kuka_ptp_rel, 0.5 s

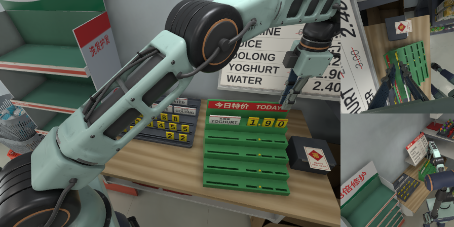R joints 1 54 -3 42 3 82 -144, 698 -30 265, 1 0 -100, -64 -77 -1, 15. Torso joints 437. Base. Camera 155 -230 658, 36 64 -68, 85 -53 -5

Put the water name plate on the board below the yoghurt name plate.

PTP_REL {A1 -7.27, A2 -16.17, A3 0.70, A4 23.42, A5 -1.11, A6 -7.11, A7 8.12}
GRIP(24.9)
